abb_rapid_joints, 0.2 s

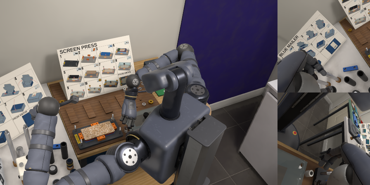R joints 92 49 -108 125 118 -52 -89, 329 -81 69, 17 22 -96, -80 60 0, 26, tips 15 26 125, 23 68 125, 7 68 125, -10 40 66, -22 39 59. L joints 128 84 -91 128 97 -85 32, 400 310 321, 0 0 -100, -97 25 0, 14, tips 15 -27 124, 15 -67 125, 6 -43 74, -10 -40 66, -21 -39 60. Torso joints 640. Base. Camera -383 739 1311, 46 -57 -68, -73 -67 7
T_ROB_R: MoveAbsJ [92.2,48.8,-108.5,124.7,117.7,-51.7,-89.0], vmax, fine, tool0;
T_ROB_R: g_MoveTo 26.5;
T_ROB_R: Set_thumb [15.2,26.1,124.7];
T_ROB_R: Set_index [23.3,67.6,125.0];
T_ROB_R: Set_middle [6.6,67.6,125.3];
T_ROB_R: Set_ring [-9.6,40.2,66.0];
T_ROB_R: Set_little [-21.6,39.5,59.2];
T_ROB_L: MoveAbsJ [128.0,83.9,-91.0,127.6,97.3,-84.7,31.7], vmax, fine, tool0;
T_ROB_L: g_MoveTo 13.7;
T_ROB_L: Set_thumb [15.0,-26.6,124.1];
T_ROB_L: Set_index [15.0,-67.3,125.4];
T_ROB_L: Set_middle [5.9,-43.3,73.7];
T_ROB_L: Set_ring [-10.1,-40.4,66.0];
T_ROB_L: Set_little [-21.3,-38.8,59.8];
Set_torso [639.7];
Set_base [0.0,0.0,0.0];

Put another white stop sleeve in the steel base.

T_ROB_R: MoveAbsJ [89.3,48.2,-109.6,123.4,115.2,-50.1,-90.0], vmax, fine, tool0;
T_ROB_R: g_MoveTo 26.3;
T_ROB_R: Set_thumb [14.5,25.8,124.6];
T_ROB_R: Set_middle [6.6,67.7,125.3];
T_ROB_R: Set_ring [-9.7,40.2,66.1];
T_ROB_R: Set_little [-21.5,39.5,59.3];
T_ROB_L: MoveAbsJ [128.0,83.8,-91.0,127.6,97.3,-84.7,31.7], vmax, fine, tool0;
T_ROB_L: Set_thumb [15.2,-26.5,124.2];
T_ROB_L: Set_index [14.8,-67.0,125.4];
T_ROB_L: Set_middle [5.8,-43.2,73.2];
T_ROB_L: Set_little [-20.5,-38.9,59.3];
